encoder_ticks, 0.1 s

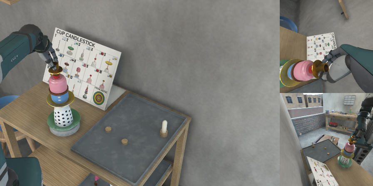R joints -74 -5 103 42 -28, 195 467 352, 31 3 -95, -11 99 0, 27, tips 16 27 124, 24 69 125, 6 69 125. Torso joints 501. Base. Camera 422 -650 1121, 8 76 -64, 100 -9 3
1204,1988,3221,2521,1725,27,16,27,124,24,69,125,6,69,125,501,0,0,2048

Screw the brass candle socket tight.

1203,1987,3221,2521,1726,6,19,57,113,22,54,121,6,53,120,501,0,0,2048
